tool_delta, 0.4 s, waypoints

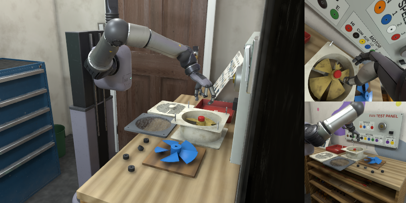R 211 308 912, 0 100 0, 74 0 -68, 48, tips 12 8 104, 20 69 105, 5 70 106, -8 34 56. Base. Camera 463, 0 33 94, 100 0 0

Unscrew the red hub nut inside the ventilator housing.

R500499519500501592487t500503500i500497500m500496500r500500500
